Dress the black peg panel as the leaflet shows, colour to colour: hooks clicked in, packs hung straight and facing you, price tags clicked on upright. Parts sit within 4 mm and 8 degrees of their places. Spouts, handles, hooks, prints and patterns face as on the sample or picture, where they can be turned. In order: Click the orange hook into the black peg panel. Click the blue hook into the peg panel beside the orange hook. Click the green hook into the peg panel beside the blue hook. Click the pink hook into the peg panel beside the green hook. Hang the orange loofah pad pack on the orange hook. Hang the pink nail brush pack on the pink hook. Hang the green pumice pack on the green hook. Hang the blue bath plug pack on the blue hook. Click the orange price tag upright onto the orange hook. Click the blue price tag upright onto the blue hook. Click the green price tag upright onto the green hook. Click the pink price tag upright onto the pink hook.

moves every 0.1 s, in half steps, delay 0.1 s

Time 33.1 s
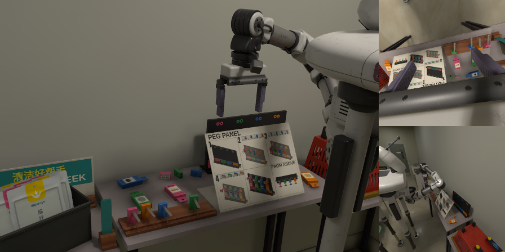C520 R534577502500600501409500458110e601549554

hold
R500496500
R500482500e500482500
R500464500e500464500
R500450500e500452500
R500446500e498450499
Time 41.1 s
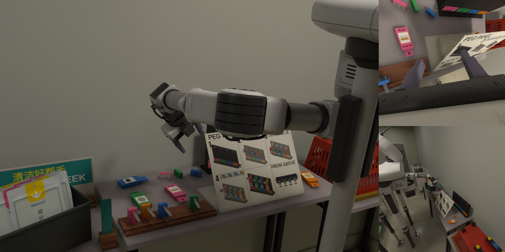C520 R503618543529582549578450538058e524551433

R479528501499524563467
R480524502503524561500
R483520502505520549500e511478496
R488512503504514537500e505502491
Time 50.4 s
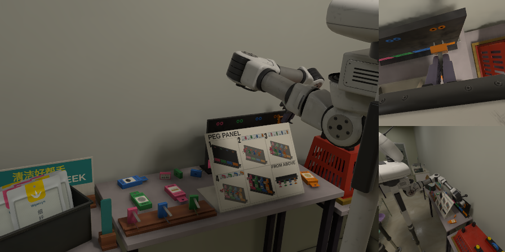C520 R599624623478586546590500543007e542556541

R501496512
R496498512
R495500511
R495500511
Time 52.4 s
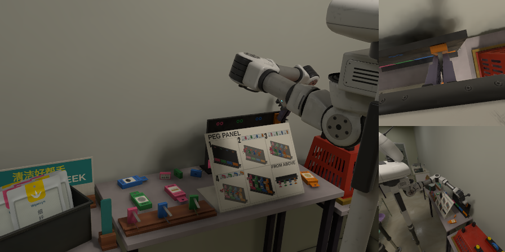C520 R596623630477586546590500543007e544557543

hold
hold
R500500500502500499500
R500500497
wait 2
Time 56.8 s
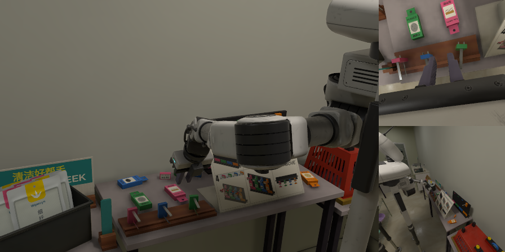C520 R493642513478588543590501544023e533563406

R468562461
R487542485
R495518496
hold
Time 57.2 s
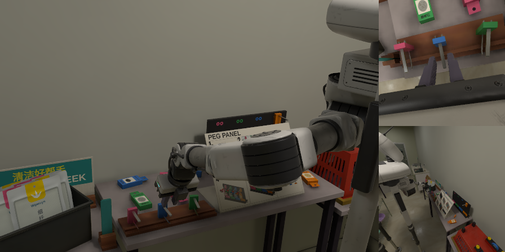C520 R487653506478588543590501544023e535568404

hold
hold
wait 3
R497510509
R493524517
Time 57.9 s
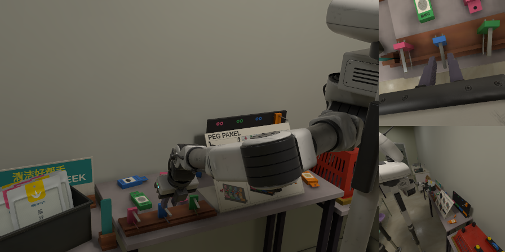C520 R487654506478588543590501544023e534568405

R490534521
R491536518
R493534517
R493528515
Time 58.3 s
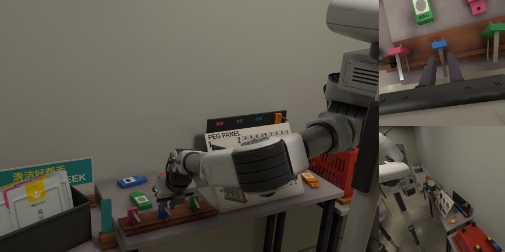C520 R485661510478588543590501544023e530574408

R496518508
hold
R500500500
R500498500500500500477
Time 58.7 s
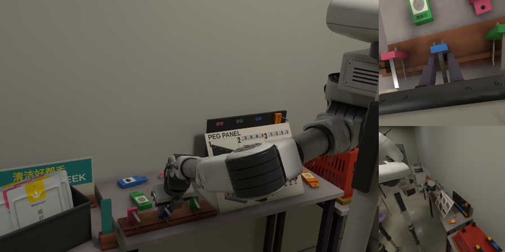C520 R484663511478588543590501544023e529576409

hold
hold
hold
hold
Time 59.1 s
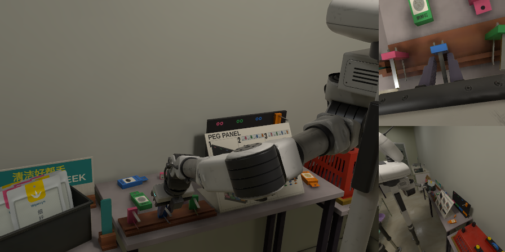C520 R484663511478588543590501544010e529575409

hold
hold
hold
R501472502
R502438503
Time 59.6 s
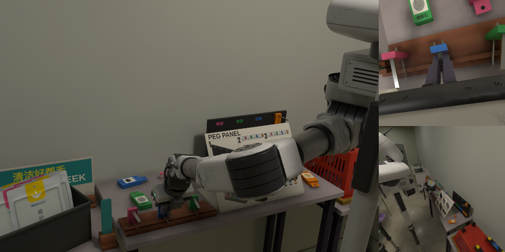C520 R484661511478588543590501544007e529575409

R507402510
R515382519
R525372529
R532372536
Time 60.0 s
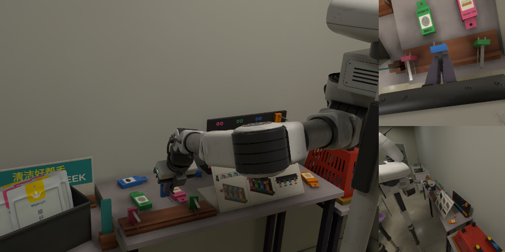C520 R488635516478588543590501544007e531560409

R541378545
R549386553
R561402567
R572418579
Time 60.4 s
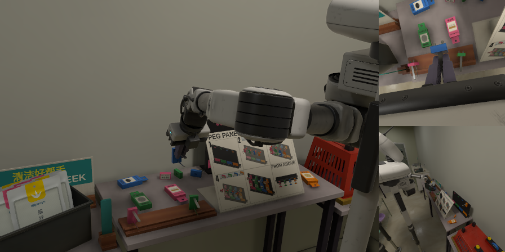C520 R499613528478588543590501544007e530546414

R582436589e458480566
R585450594e450490579
R589462596e442506592
R590466598503500500500e447496605
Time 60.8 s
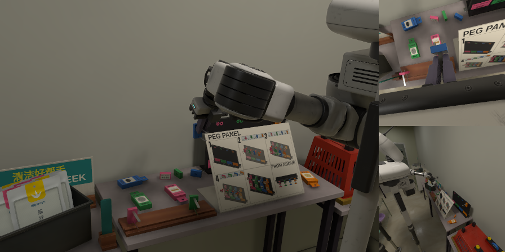C520 R515604545478588543590501544007e521542430

R595470597e450500618
R595472595e455504628
R597476593e468494637
R598476595e478496644
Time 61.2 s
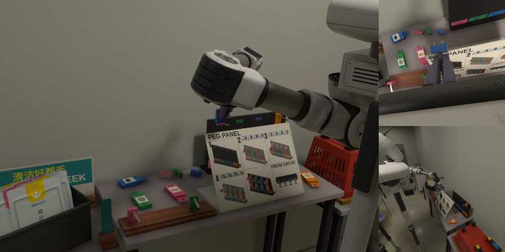C520 R537598567477587544590501544007e512542455

R600480591e489502649
R602486590e504498649
R598502592503502500500
R595518595
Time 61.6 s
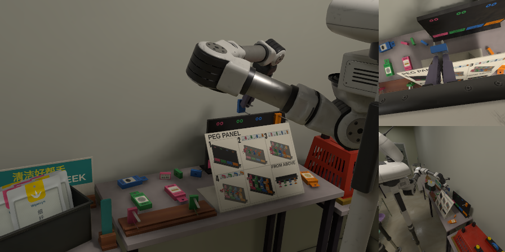C520 R557596586477586545590501544007e512541485

R588542595
R578560594
R567574592
R558578587
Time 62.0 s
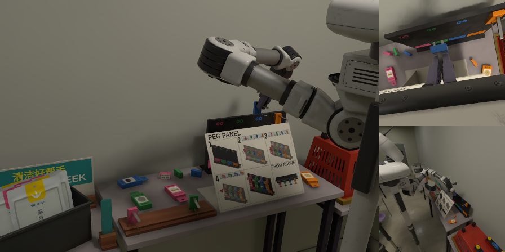C520 R573608605477586545590501544007e521544512

R545574571
R529566555
R510558542
R497550531
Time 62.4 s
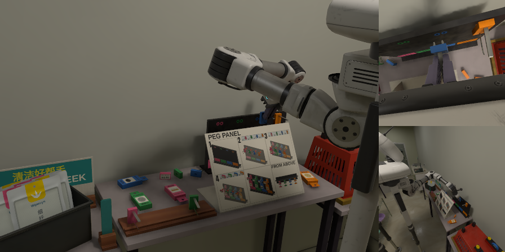C520 R578621616477586546590501544007e527553526

R494532516
hold
hold
hold
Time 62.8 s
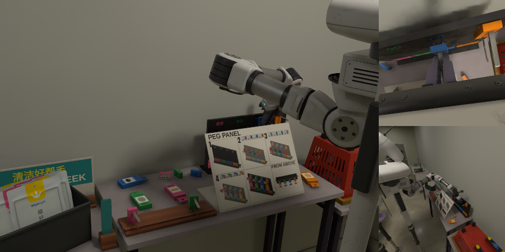C520 R577623617477586546590500543007e527555527

hold
R498500501
R497500507
R497500507
hold
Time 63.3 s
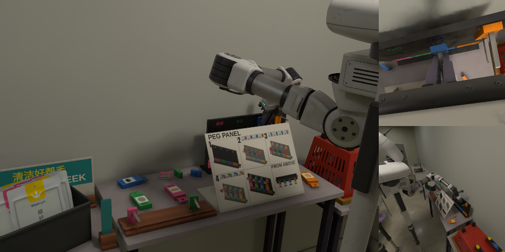C520 R577623618477586546590500543007e528555528

R500500503
R497500507
R495500511
R494500512
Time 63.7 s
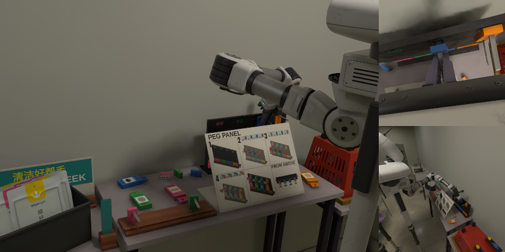C520 R576623620477586546590500543007e528556528

R495500511
R495500511
R495500511
R493500515
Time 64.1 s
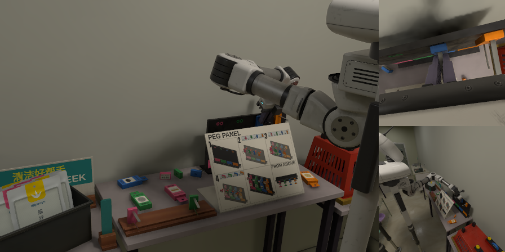C520 R576623621477586546590501544007e528556528

R491502516
R490500521500500500500
R500502503
hold
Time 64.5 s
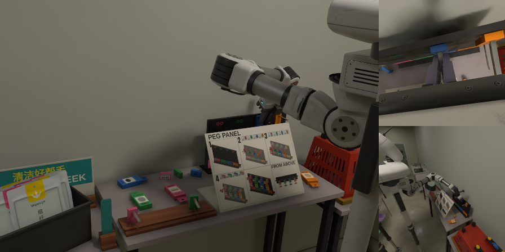C520 R576623621477586546590501543007e529556529

hold
R500502503
hold
hold
R500500500
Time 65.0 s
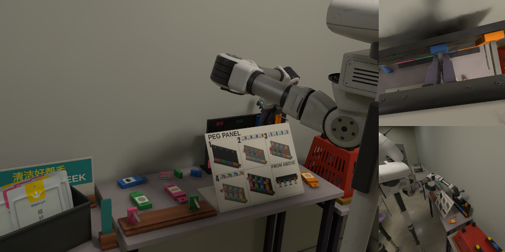C520 R576623621477586546590501544007e528556529

R500500497
hold
hold
R502500499500500500516
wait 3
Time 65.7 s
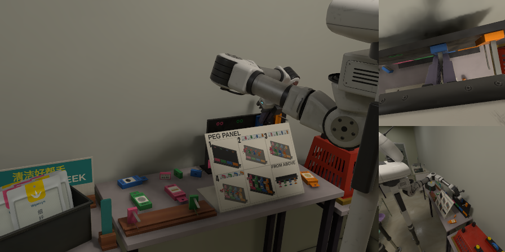C520 R576623621477586546590501543020e528556529

hold
R499500498
R500496497
R505478487
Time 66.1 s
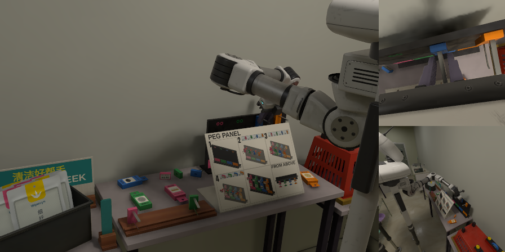C520 R576623620477586546590501543023e528556528

R507456471
R492444442500502500500
R471444416500504500500
R451454398500506500500
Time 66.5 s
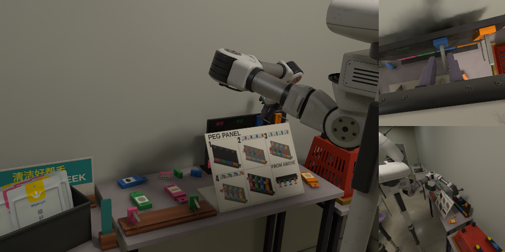C520 R575615612478586546590501543023e523549519

R440464393497506500500
R433472390497506500500
R431476390497506500500
R431486390500506500500
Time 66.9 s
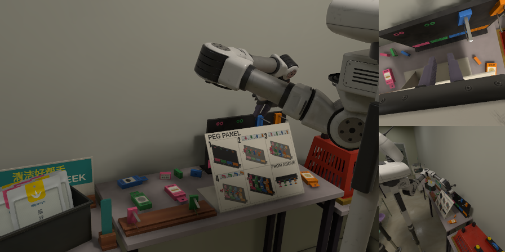C520 R561607588480586546592501538023e513545494

R429496391500506500500
R424512394497506500500
R422526398497506500500
R423540403499506498500e510532349
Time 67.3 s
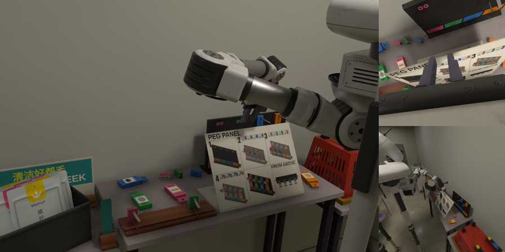C520 R548608569482587546594501535023e509548462

R424548404500506500500
R424554409500506500500
R427562412498506501500
R431568414497506500500
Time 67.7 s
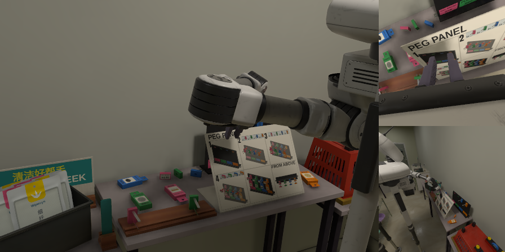C520 R533618549484587547595501531023e515556434

R433572415497506500500
R436576415
R440580417500504500500e554530421
R442582421500506500500e551526433
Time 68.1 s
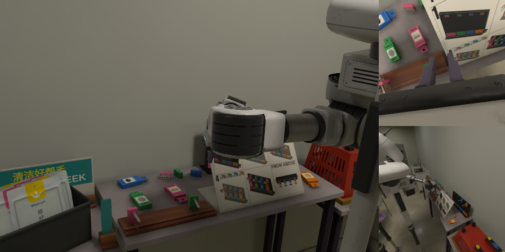C520 R518636530486588546596501527023e525564414

R447582427498506501500e540524453
R465574449498504501500
R482562474
R494536492
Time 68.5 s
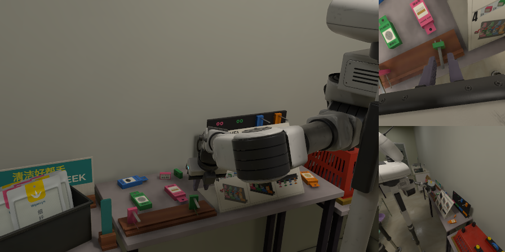C520 R510650519488588546597501523023e531569407

hold
R500500500
hold
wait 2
R497512509
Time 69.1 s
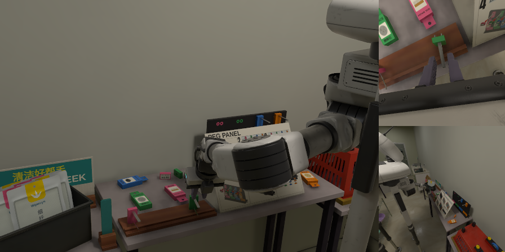C520 R510653518488588546597501524023e531571407

R493526517499502498500
R492536523
R494538523
R495536521
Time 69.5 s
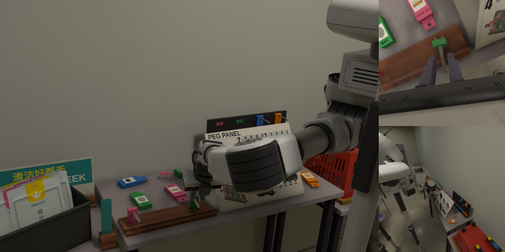C520 R508659522489588545597501523023e527576411

R495532518
R497520509
hold
hold
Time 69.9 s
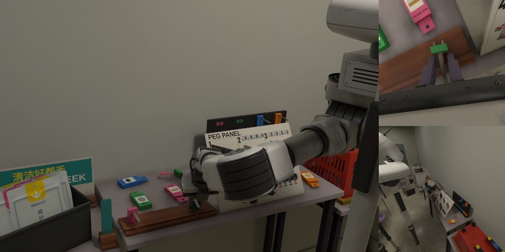C520 R508663525489588545597501523023e526580414

R500498500501500502477
hold
hold
hold
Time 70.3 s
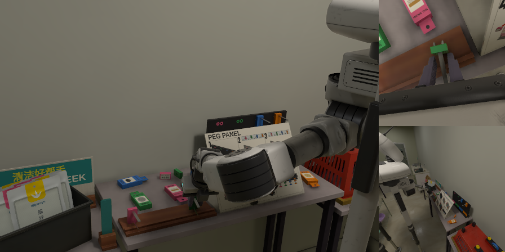C520 R508663525488588546597501523023e526580414

hold
hold
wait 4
R500500497
hold
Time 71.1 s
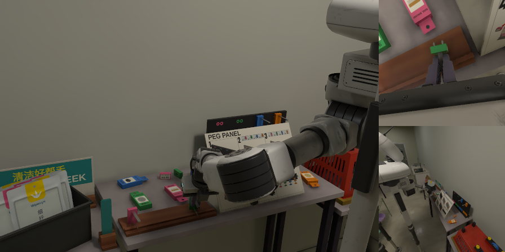C520 R508663524488588546597501523007e526580413

hold
hold
R500470500
R501436504
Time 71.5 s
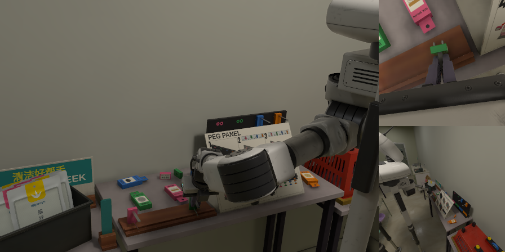C520 R507659524488588546597501523007e526579413

R506400513500498500500
R512380524
R518370533500496500500
R521368541502494499500
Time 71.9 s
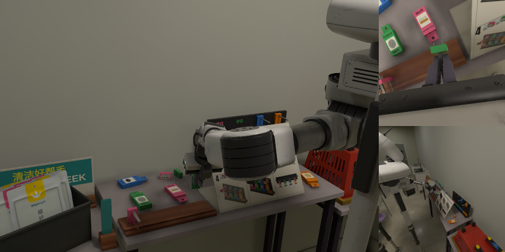C520 R510638529487588546597501525007e525565414

R526370548502492499500
R528372551500494500500e487420541
R536382563500494500500
R544394574500494500500
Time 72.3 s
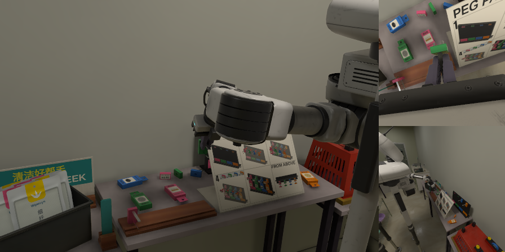C520 R517610541485588546595501530007e523549423

R557422589502492499500
R568446601503492500500e454476620
R578466609503494500500e452494638
R582476611501494502500e454512651
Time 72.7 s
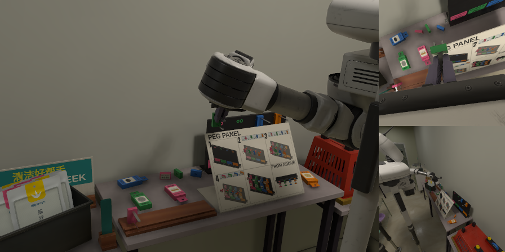C520 R532599562482587546594501535007e514542446

R584482610501494502500e470502657
R585490609502494499500
R579516606502494499500
R570544605501494502500
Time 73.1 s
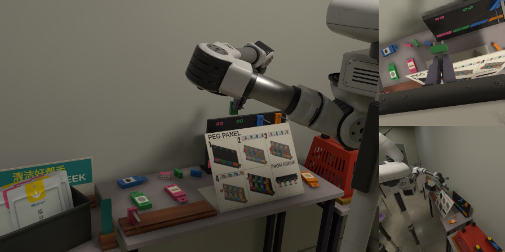C520 R546598582480587545592501538007e511541477

R557572599501494502500
R546586590500494500500
R531582573502494499500
R521572558
